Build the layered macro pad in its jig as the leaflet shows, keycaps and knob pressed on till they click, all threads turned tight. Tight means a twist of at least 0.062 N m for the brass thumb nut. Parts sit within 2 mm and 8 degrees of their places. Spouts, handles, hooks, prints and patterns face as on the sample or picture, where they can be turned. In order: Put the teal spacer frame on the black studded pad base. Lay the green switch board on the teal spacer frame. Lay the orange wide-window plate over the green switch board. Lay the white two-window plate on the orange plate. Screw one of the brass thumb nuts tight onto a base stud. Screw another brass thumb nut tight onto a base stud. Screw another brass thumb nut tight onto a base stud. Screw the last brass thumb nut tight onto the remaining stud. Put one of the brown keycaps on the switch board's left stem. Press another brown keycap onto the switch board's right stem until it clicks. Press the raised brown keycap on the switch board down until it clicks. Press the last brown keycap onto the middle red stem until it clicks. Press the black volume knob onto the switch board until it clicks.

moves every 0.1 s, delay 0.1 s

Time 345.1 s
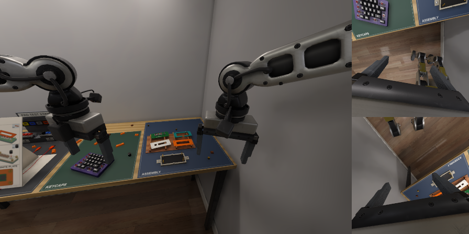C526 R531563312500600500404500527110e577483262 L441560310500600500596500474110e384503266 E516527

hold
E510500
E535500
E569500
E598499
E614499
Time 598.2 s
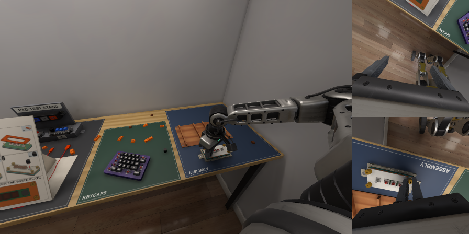C535 R536612333500600500418500443011e600534309 L400556247500600500588500548110e389500176 E471536

R500500501500552500500
R500500500501558500500
R500500500501559500500
R500500501500559500500
R500500501500559500500e499498502
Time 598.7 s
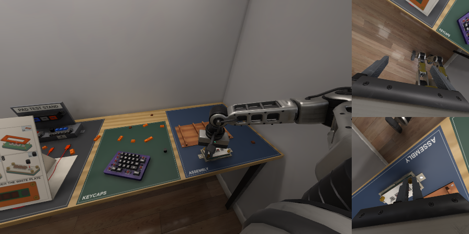C535 R536612333500600500407500537011e601535309 L400556247500600500588500548110e389500176 E471536

R500500501500559500500
R500500501500559500500
R500500500500559500500
R500500500501559500500
R500500500501559500500
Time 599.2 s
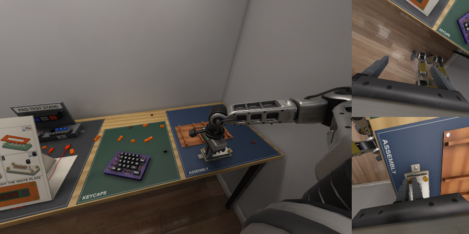C535 R536612333500600500492500600011e601535309 L400556247500600500588500548110e389500176 E471536

R500500500500559500500
R500500501500559500500e500498501
R500500500500559500500
R500500500500559500500
R500500500500559500500
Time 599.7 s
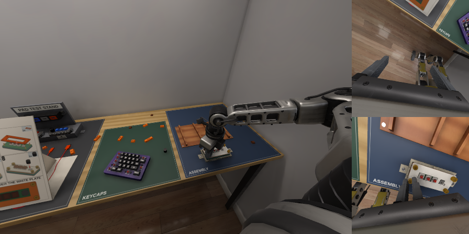C535 R536612333500600500585500552011e601535309 L400557247500600500588500548110e389500176 E471536

R500500500500560500500
R501500500500560500500
R500500500500560500500
R500500500500560499500e499499502
R500500500500559499500
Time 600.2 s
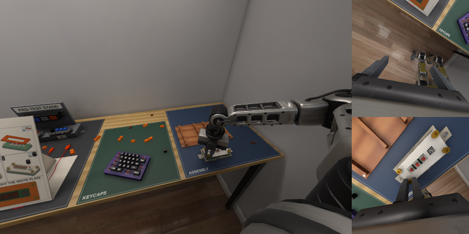C535 R536612333500600500585500447011e601536309 L400557247500600500588500548110e389500176 E471536

R500500500500557500500
R500500500500548500500
R500500500500535500500
R500500500500519500500
hold
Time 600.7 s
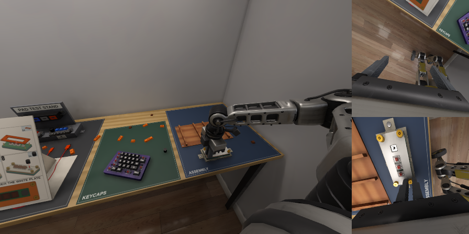C535 R536612333500600500518500402011e601536309 L400556247500600500588500548110e389500176 E471536

hold
R500500501500501500510
R500500501500501500508
hold
hold
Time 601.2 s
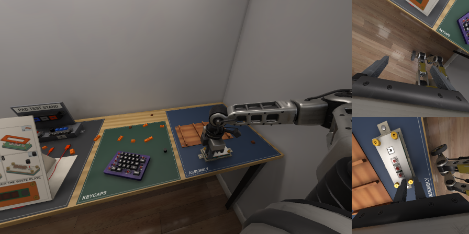C535 R536612333500600500515500401019e601536309 L400556247500600500588500548110e389500176 E471536

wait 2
R499500499500488500500
R499499499500473500500e500497501
R500499499500459500500
R500500500500448501500
R500500500500443500500
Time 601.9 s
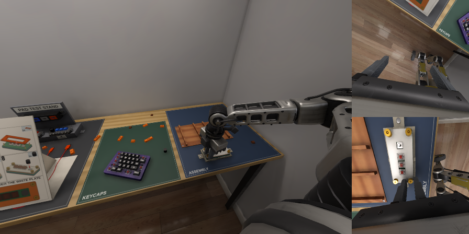C535 R536612333500600500558500418019e601536309 L400556247500600500588500548110e389500176 E471536

R500500500500442500500
R500500500500441500500
R500500500500443500500e500497501
R500500500500454500500
R500500500500467500481
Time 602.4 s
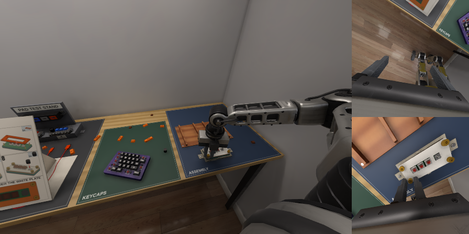C535 R536612333500600500599500510019e601535309 L400556247500600500588500548110e389500176 E471536

R501500500500482500500
R500500500
R500500500500499500500
R500500500500502500500
R500500500500512500500
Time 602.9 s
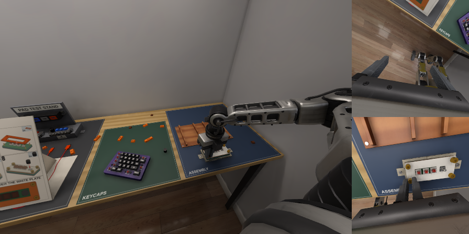C535 R536612333500600500595500532011e601535309 L400557247500600500588500548110e389500176 E471536

R500500500500525500500
R500500500500541500500
R500500500500553500500
R500500500500558500500
R500500500500559500500e500498501
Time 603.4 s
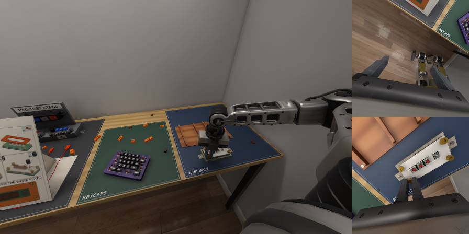C535 R536612333500600500594500467011e601536309 L400557247500600500588500548110e389500176 E471536

R500500500500559500500
R500500500500557500500
R500501500500547500500
R500500500500534500500
R501500500500519500500
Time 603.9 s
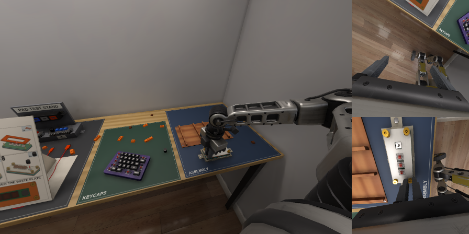C535 R536612333500600500526500403011e601536309 L400557247500600500588500548110e389500176 E471536

hold
hold
R500500500500501500510
R500500500500501500508
R500500500500500500500
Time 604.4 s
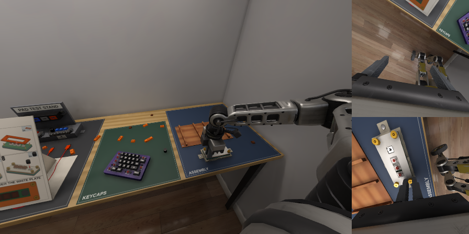C535 R536612333500600500515500401021e601536309 L400557247500600500588500548110e389500176 E471536

hold
hold
hold
R500492500
R503484502
R517484508500501497500
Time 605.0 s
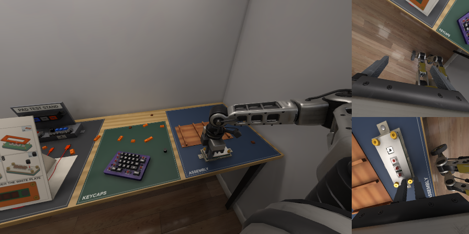C535 R536609333500600500515500401019e602535308 L400557247500600500588500548110e389500176 E471536

R534489515501502493511
R550494523501503490500
R561499527501504488500
R565502529501504488500
R565503528501504488500
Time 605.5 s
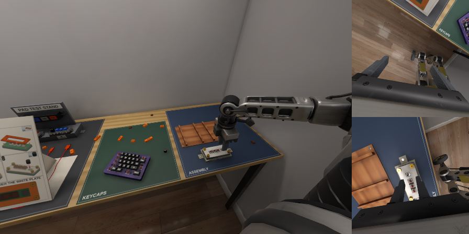C535 R560606344516599501510500401030e608534300 L400557247500600500588500548110e389500176 E471536

R566502526501504487500
R567501523501503487500
R564501519501503487500
R559501515501503488500
R543500511501502492500
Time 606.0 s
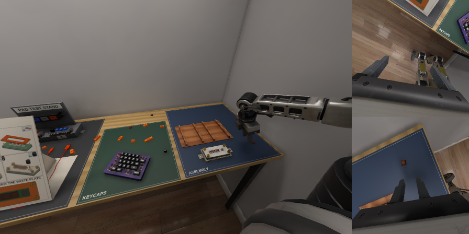C535 R595606356537593500503499400030e610534297 L400556247500600500588500548110e389500176 E471536

R527500507501502495500
R512500504
hold
hold
hold
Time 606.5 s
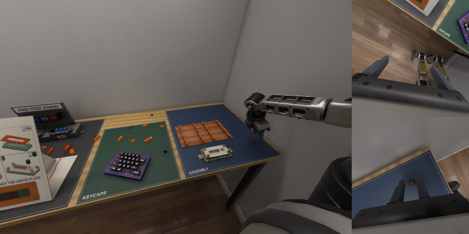C535 R605606359543590500501500400030e610534297 L400557247500600500588500548110e389500176 E471536

hold
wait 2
R500508500500500500494
R500516500
R500519500
R500517500
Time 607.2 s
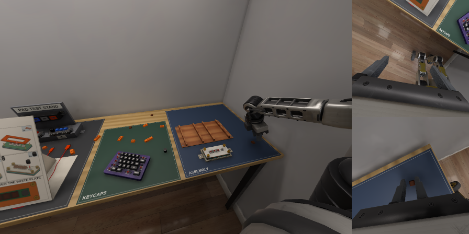C535 R605612359543590500501500400024e609535298 L400557247500600500588500548110e389500176 E471536

R500514500
R499510500500499500500
R500506500
hold
hold
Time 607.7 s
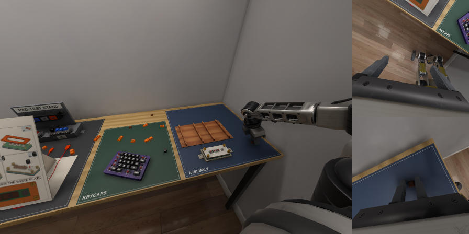C535 R605617359543590501502500400024e608536300 L400556247500600500588500548110e389500176 E471536

R500500500500500500486
hold
hold
hold
R500500500500500500497
R500498500500500500497
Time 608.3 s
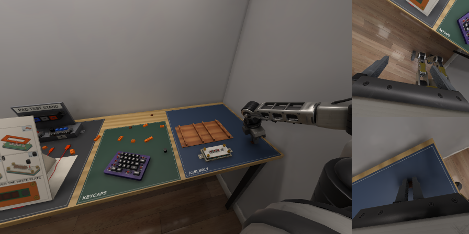C535 R605616359543590501502500400012e608536300 L400557247500600500588500548110e389500176 E471536

R500494500500500500497
R500492500500500500497
R500492500500500500497
R500495500500500500497
R500498500500500500497
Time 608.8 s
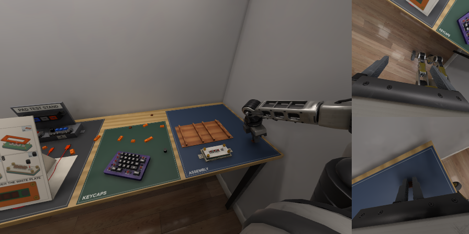C535 R605613359543590501502500400012e609535298 L400556247500600500588500548110e389500176 E471536

R500500500500500500497
R500500500500500500497
R500499500500500500497
R500493500500500500497
R499486500500500500497
R493480499
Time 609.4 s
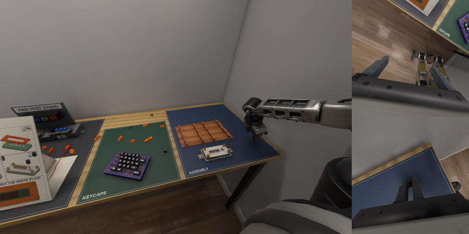C535 R605610359543590501502500400012e610534297 L400556247500600500588500548110e389500176 E471536

R483478497500499500500
R464485492500497499500
R448492489500495500500
R440495488499494500500
R438496487499494500500
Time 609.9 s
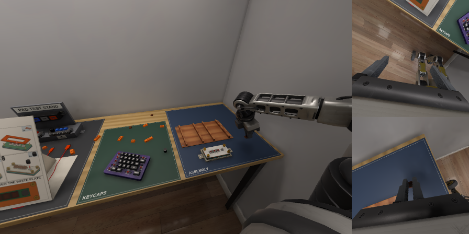C535 R584602355544590504508500400012e607535301 L400557247500600500588500548110e389500176 E471536

R438497487500494500500
R439497487500494500500e475503528
R439499486499494500497
R440502486500495501497
R447507485500495501497
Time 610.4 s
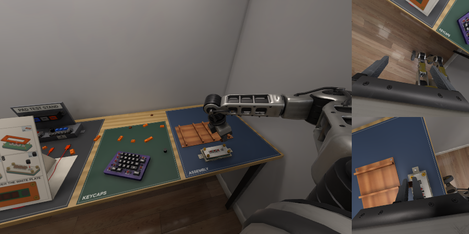C535 R551602347543590509519500402012e593538316 L400557247500600500588500548110e389500176 E471536

R457510487500496500497
R475511493499498500497
R492510498
R500506500
hold
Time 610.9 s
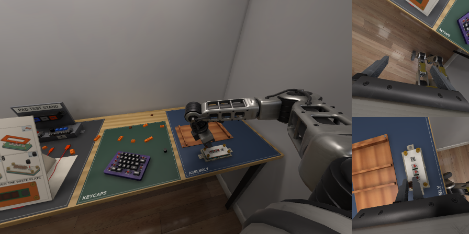C535 R539606344543590510523500403012e584541321 L400557247500600500588500548110e389500176 E471536

hold
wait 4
R504501497
R508501493
R510501491
R509502492
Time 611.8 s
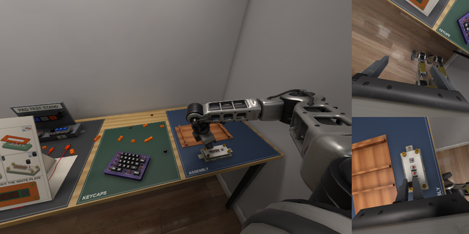C535 R541607342542590510523500403012e587541320 L400557247500600500588500548110e389500176 E471536

R507504495
R503505498
hold
R500501500
hold
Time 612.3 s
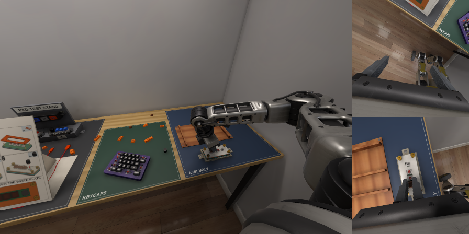C535 R543608340542590510523500403012e588542319 L400557247500600500588500548110e389500176 E471536

hold
R500502499
R500504499
R500504499
R500504500
R500503500
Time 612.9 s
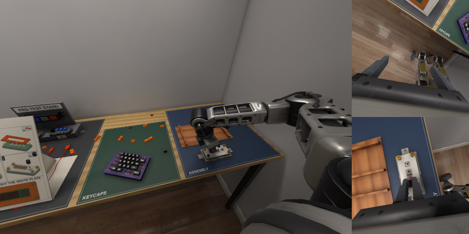C535 R543610340542590510523500403012e588542319 L400557247500600500588500548110e389500176 E471536

hold
hold
R500502500
R500502501
hold
R500502502
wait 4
R499502500
hold
R500502499
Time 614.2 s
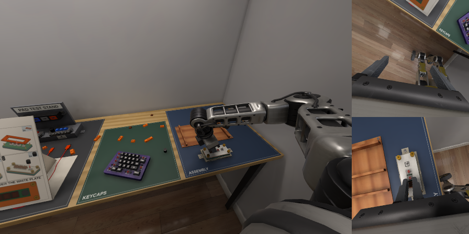C535 R543610340543590510523500403012e588542319 L400557247500600500588500548110e389500176 E471536

hold
hold
R500502499
hold
hold
R501502499
hold
R501502500
hold
R501502501
R500502502
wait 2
